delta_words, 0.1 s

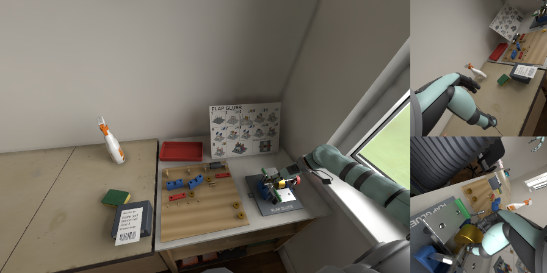R 350 581 383, 0 96 26, -98 5 -19, 24, tips 12 20 104, 17 56 105, 3 57 105. L -469 280 61, 0 100 0, -14 0 -99, 64, tips 13 -1 104, 17 -78 106, 3 -77 105. Base. Head -22 36. Camera 1399, 3 66 75, 100 -4 0

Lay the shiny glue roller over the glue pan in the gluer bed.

R down 10 tipaway 0 close 15t500524491i500485495m501492497 L right 0t500500500m500500500 B500500500 E501500
